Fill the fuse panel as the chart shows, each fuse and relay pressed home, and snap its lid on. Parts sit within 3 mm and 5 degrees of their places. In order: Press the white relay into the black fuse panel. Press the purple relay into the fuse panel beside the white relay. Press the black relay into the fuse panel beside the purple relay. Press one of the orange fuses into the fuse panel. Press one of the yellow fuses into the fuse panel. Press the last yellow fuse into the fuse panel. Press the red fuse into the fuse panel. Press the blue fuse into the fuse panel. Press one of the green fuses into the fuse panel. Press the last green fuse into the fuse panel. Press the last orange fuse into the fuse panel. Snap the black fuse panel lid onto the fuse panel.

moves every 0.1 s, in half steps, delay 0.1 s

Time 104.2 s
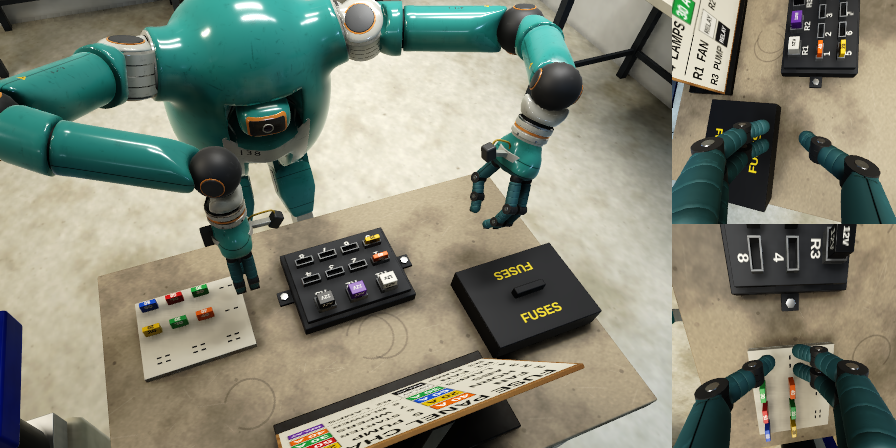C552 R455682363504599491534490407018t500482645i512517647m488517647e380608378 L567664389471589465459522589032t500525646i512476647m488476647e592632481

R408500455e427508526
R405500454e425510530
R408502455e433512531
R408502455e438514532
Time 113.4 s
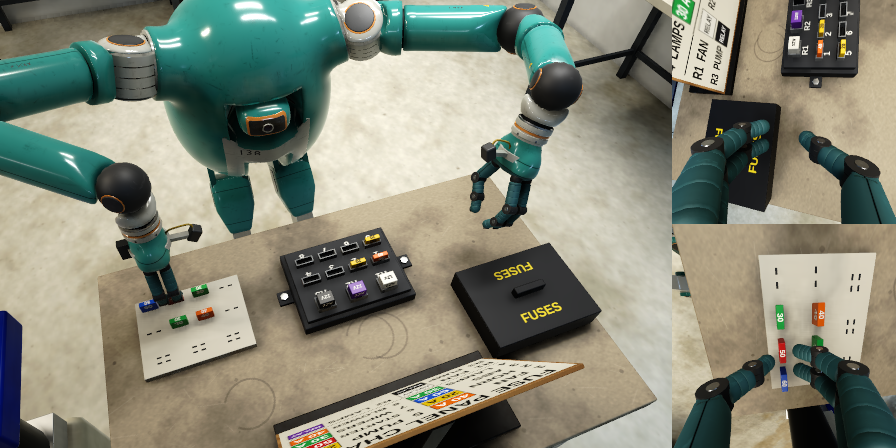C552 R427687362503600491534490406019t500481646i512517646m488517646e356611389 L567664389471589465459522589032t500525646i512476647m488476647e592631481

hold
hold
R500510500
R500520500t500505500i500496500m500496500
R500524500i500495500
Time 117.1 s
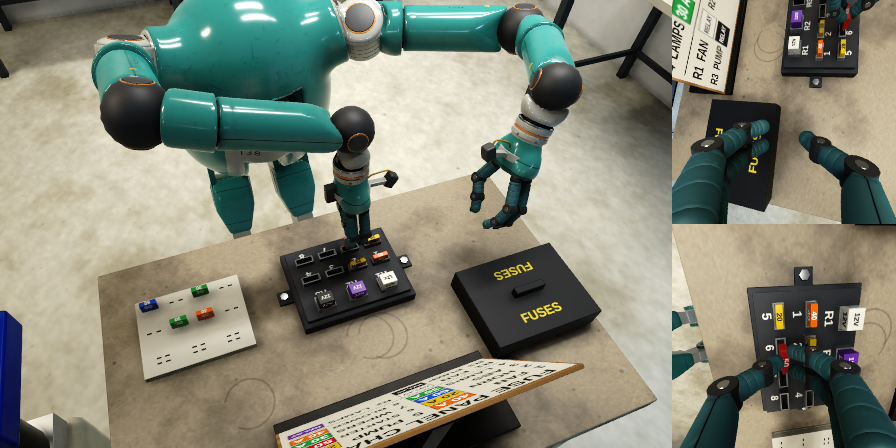C552 R507682388503599490532489406002t500492644i512511646m488511646e434606382 L567664389471589465459522589032t500525646i512476647m488476647e592631481

R498514502496508497500t500532478i500471483m500471484
R500516500
R500518500
R500520500
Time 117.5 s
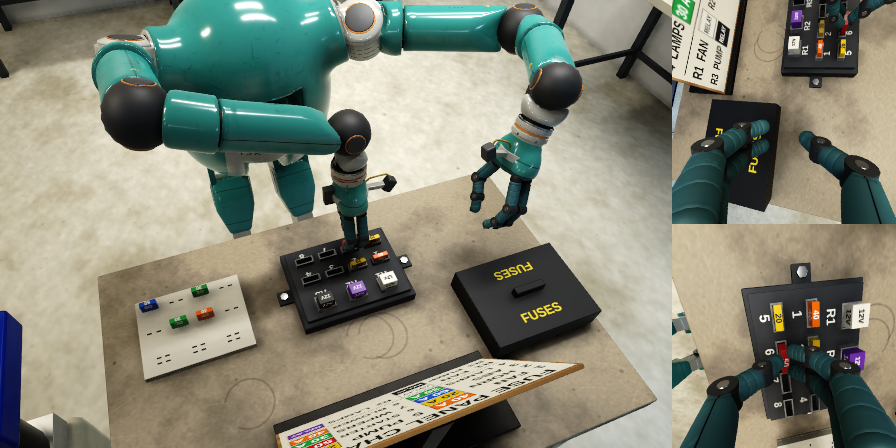C552 R507686389505599488528487405002t500492644i512511646m488511646e434607382 L567664389471589465459522589032t500525646i512476647m488476647e592631481

R500520500
R500526500
R498530500
R498532500t500533477i500472485m500472485
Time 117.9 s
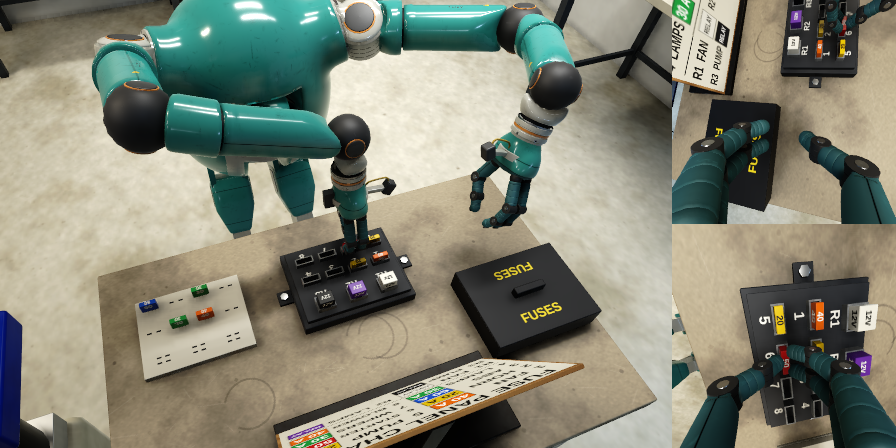C552 R507688389505599487529486405002t500492644i512511646m488512646e434608381 L567664389471589465459522589032t500525646i512476647m488476647e592631481

hold
hold
R498516498
R498508498
R498502498
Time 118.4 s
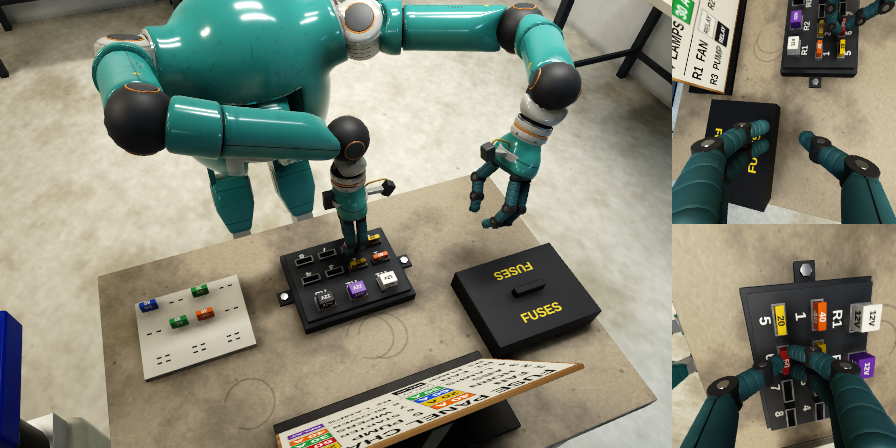C552 R507688389505599487529486405002t500492644i512511646m488512646e434609381 L567664389471589465459522589032t500525646i512476647m488476647e592632481

R500496498
hold
R498496500
hold
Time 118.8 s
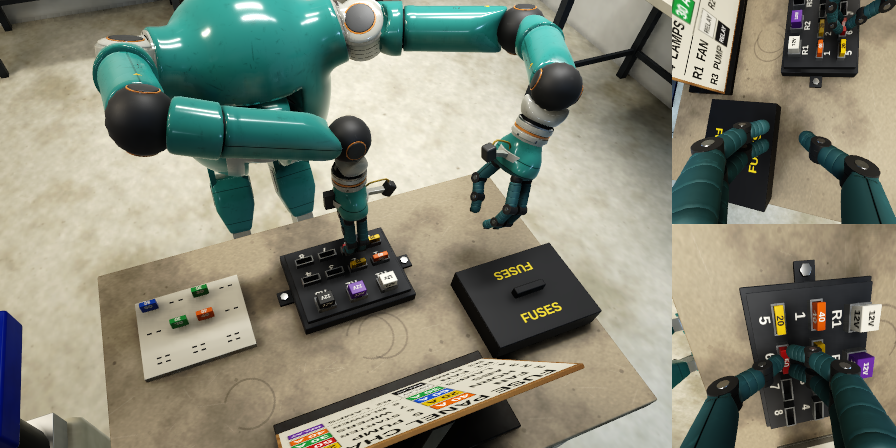C552 R507688389505599488529487405002t500492644i512511646m488512646e434609381 L567664389471589465459522589032t500525646i512476647m488476647e592632481

hold
hold
hold
R500496500
hold
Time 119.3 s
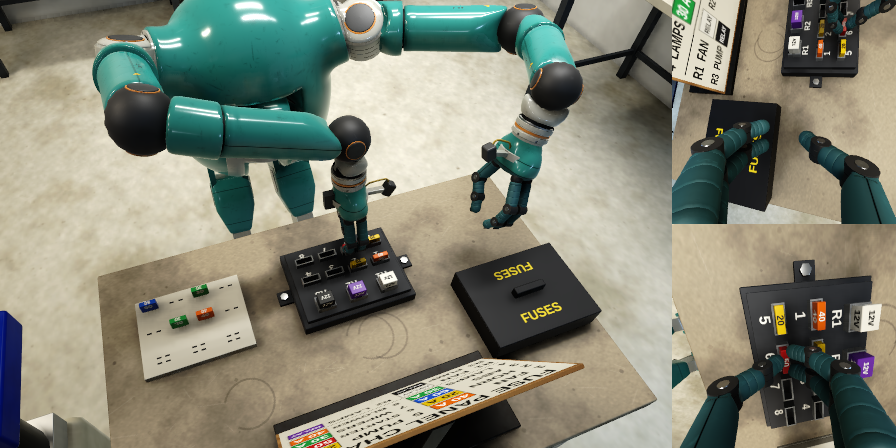C552 R507688389505599488529487405002t500492644i512511646m488512646e434608381 L567664389471589465459522589032t500525646i512476647m488476647e592631481

hold
R498508500
R498518500
R498518500
Rt500526484i500478489m500478490
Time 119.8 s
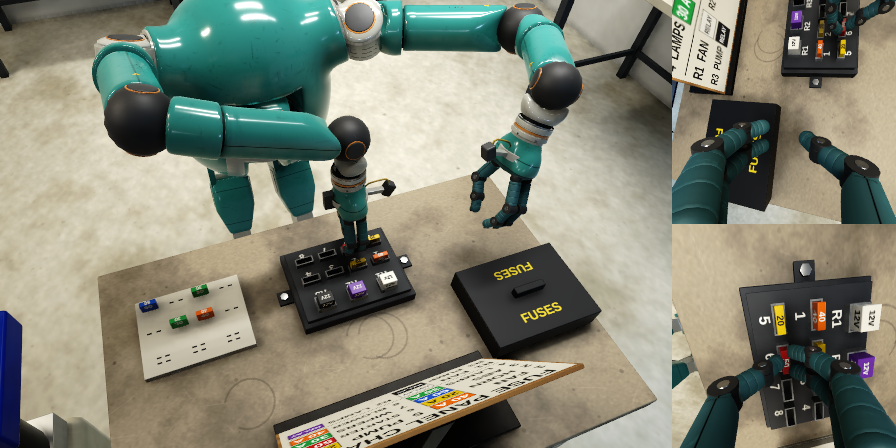C552 R507688389505599487529486405002t500492644i512511646m488512646e434609381 L567664389471589465459522589032t500525646i512476647m488476647e592631481

R498508498t500509496i500492497m500492497
R498502498t500499500i500501500m500501500
R498500498t500498500i500502500m500502500
R498500500t500497500i500503500m500503500
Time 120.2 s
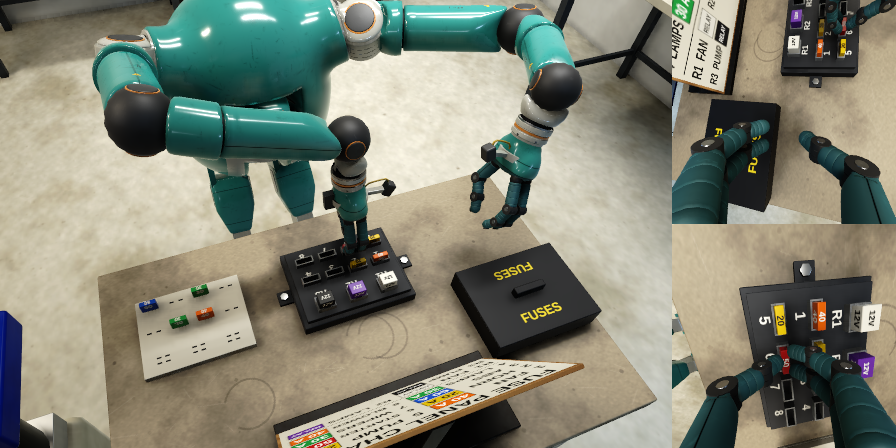C552 R507688389505599488529487405006t500490645i512512646m488513646e434609381 L567664389471589465459521589032t500525646i512476647m488476647e592632481

R500498500t500497500i500504500m500503500
R498494498t500496500m500503500e500492502
R492478497t500495500i500503500e490482503
R477462493t500495500e472474500
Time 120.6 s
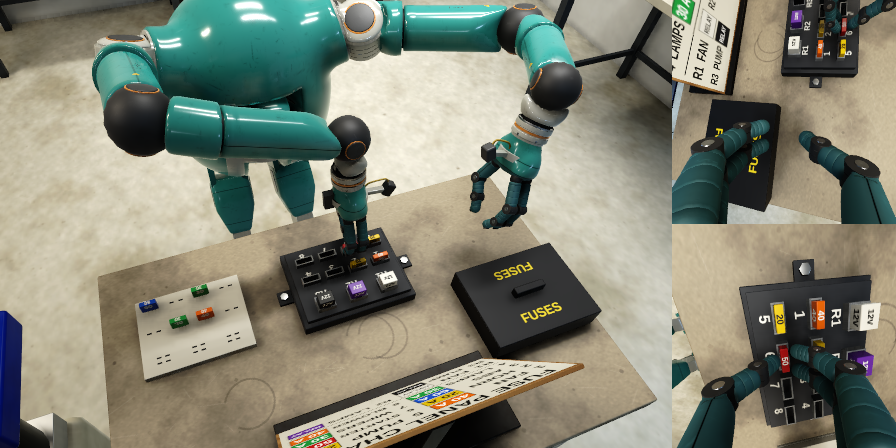C552 R506687388504599488529487405013t500486645i512516646m488517646e433607381 L567664389471589465459522589032t500525646i512476647m488476647e592631481

R445470483e444476489
R416488471500498502500
R405492466
R399504467502498502500
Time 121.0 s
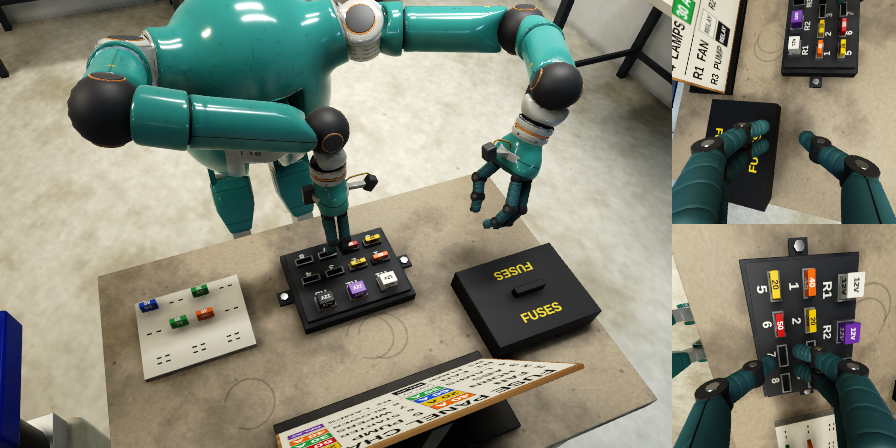C552 R493681384505599488529487405018t500482645i512517646m488517646e417603378 L567663389471589465459522589032t500525646i512476647m488476647e592632481

R403500466502498502500t500499501
R403500468e403498498
R403502468e400498505
R403500466502498502500e401502511
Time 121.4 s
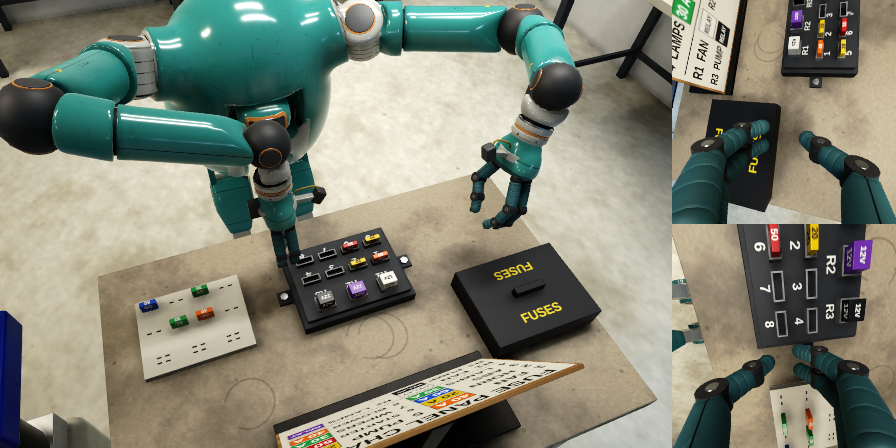C552 R471682377504599489530488405019t500481646i512517646m488517646e394603377 L567664389471589465459522589032t500525646i512476647m488476647e592632481

R403500466
R403500466500498502500
R401500466500498502500
R403500466
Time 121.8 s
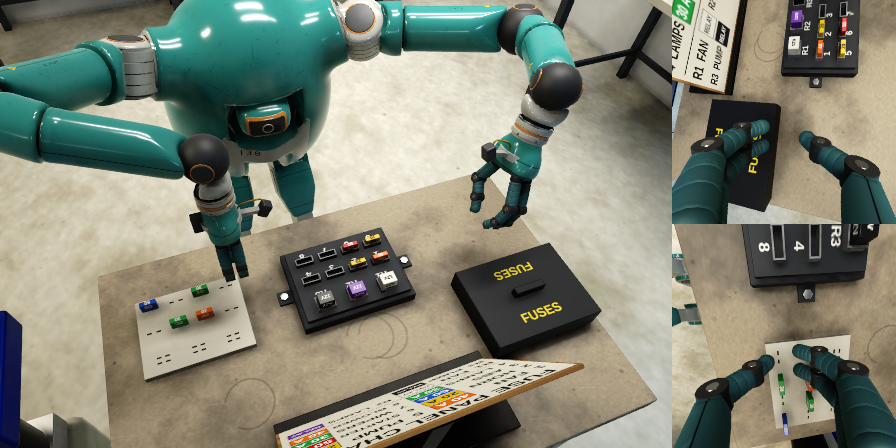C552 R449682370504599490532489406019t500481646i512517646m488517646e372606382 L567664389471589465459522589032t500525646i512476647m488476647e592632481

R403500466e415512541
R403500466500498502500e423512544
R405502468e427516546
R409508469502498502500e437514544
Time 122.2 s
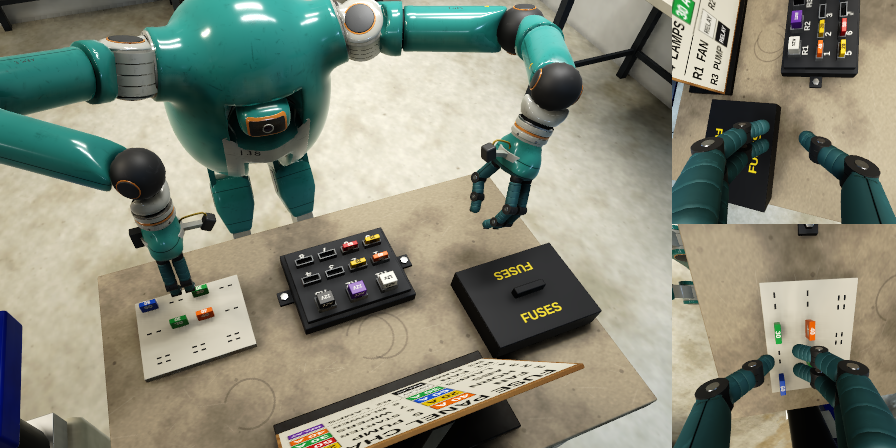C552 R428682362504599490533490406019t500481646i512517646m488517646e354609392 L567664389471589465459522589032t500525646i512476647m488476647e592632481

R439524480e461514527
R470534488
R489524495
R498508498
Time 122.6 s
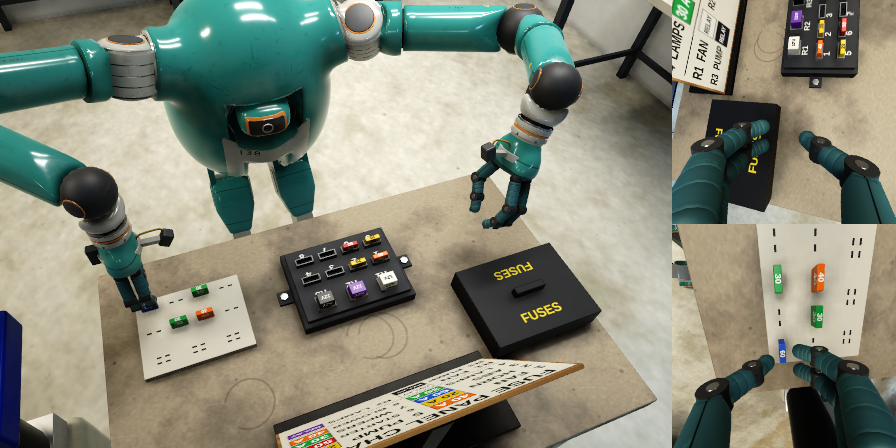C552 R416687359503600492534491406019t500481646i512517646m488517646e349612395 L567664389471589465459522589032t500525646i512476647m488476647e592632481

hold
hold
hold
R502510500
R502520500t500505500i500496500m500496500
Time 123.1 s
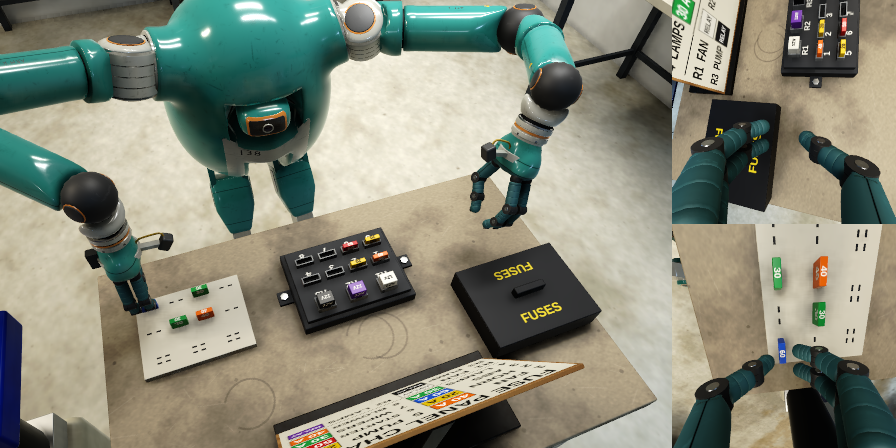C552 R416687358503600491534491406019t500481646i512517646m488517646e349612395 L567664389471589465459522589032t500525646i512476647m488476647e592632481

R500524500t500506500i500495500
R500520500t500506500m500496500
R500512500t500506500i500495500m500495500
Rt500506500i500495500
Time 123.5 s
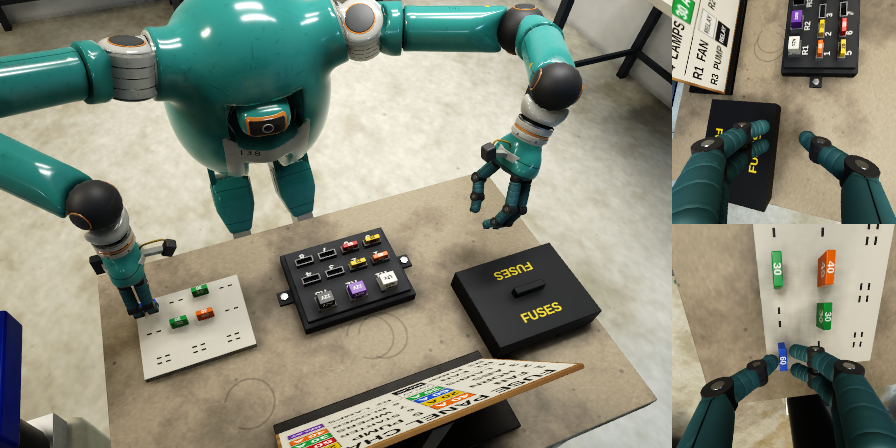C552 R416692358503600492534491406009t500487646i512513646m488514646e350613394 L567664389471589465459522589032t500525646i512476647m488476647e592632481

Rt500506500i500495500m500495500
Rt500508496i500495498m500495498
Rt500521488i500484492m500484492
R500498500t500532477i500474485m500475485
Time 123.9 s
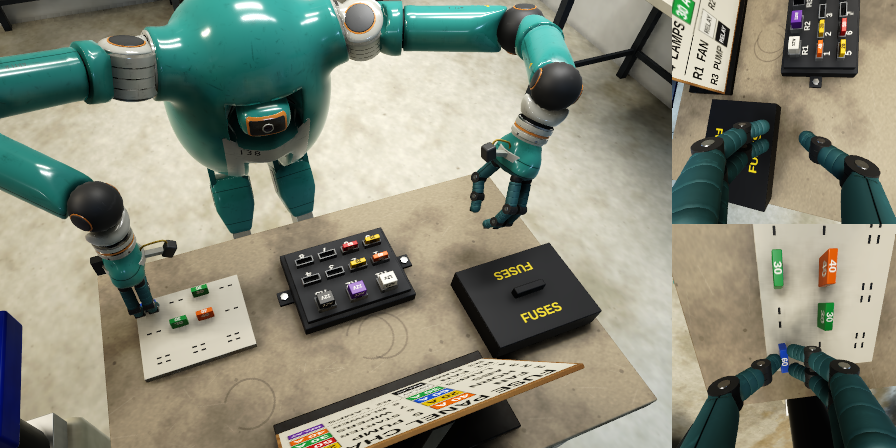C552 R416692359503600491534491406005t500490646i512511647m488512647e349613394 L567664389471589465459522589032t500525646i512476647m488476647e592632481

R500474500t500534475i500472483m500472484
R506448501t500534476i500471484
R531438506m500472485
R562444512t500533477i500471483
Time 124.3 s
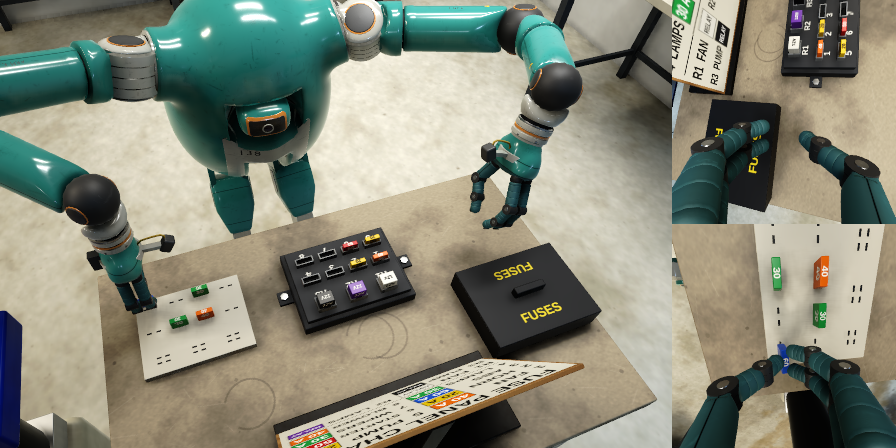C552 R418685359503600491534491406002t500492644i512510646m488511646e350611394 L567664389471589465459522589032t500525646i512476647m488476647e592632481

R587468517498500500500e564470462
R601492519
R606500521
R608500522
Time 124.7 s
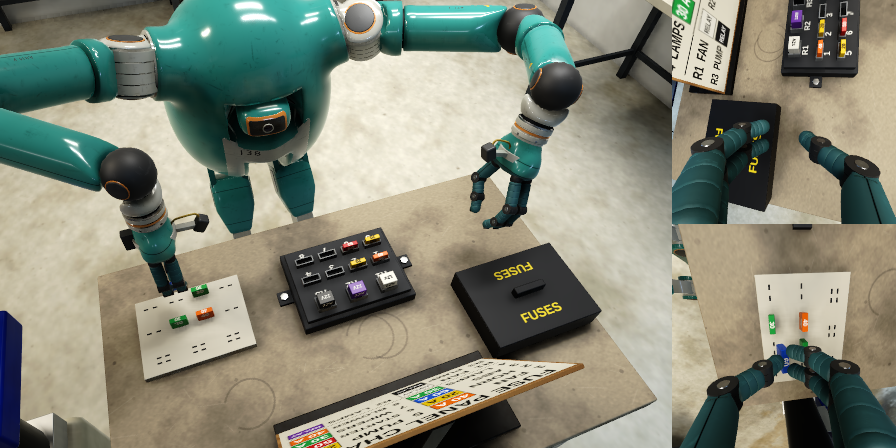C552 R437679362503599490534490406002t500492644i512511646m488511646e367606384 L567664389471589465459522589032t500525646i512476647m488476647e592632481

R608500522e596486463
R608500522e601488471
R606500521e602490479
R606502521e603496485
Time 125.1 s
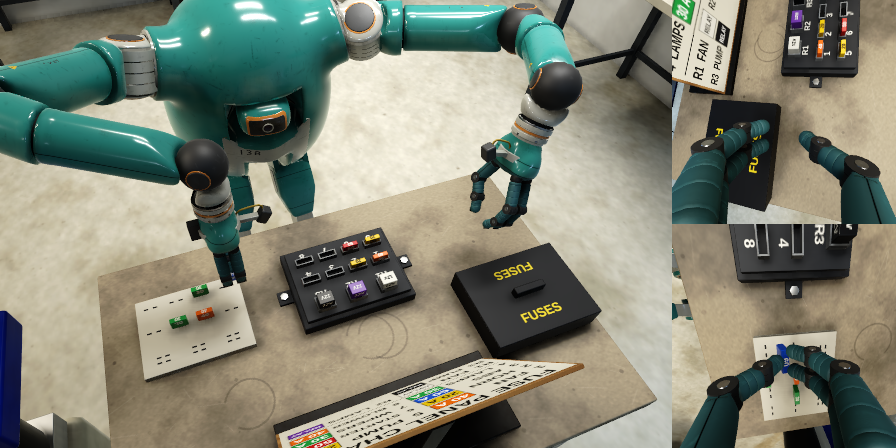C552 R461679367503600490534490406002t500492644i512511646m488511646e390604377 L567664389471589465459522589032t500525646i512476647m488476647e592632481

R608498520e602500491
R608500522500500498500e605502499
R606500521e603506505
R599502519e596510510
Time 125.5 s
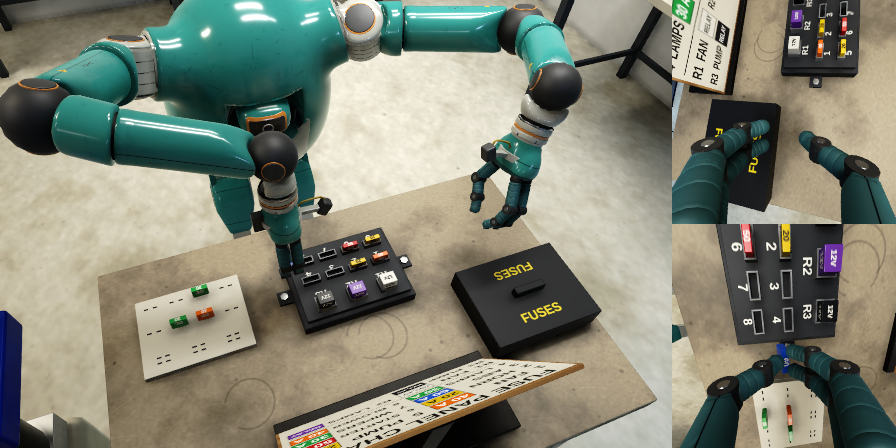C552 R485679372503599490534490406002t500492644i512511646m488511646e413604377 L567664389471589465459522589032t500525646i512476647m488476647e592632481

R574512515e572514509
R548520510e547514506
R523514505t500532478i500470483m500471484
hold
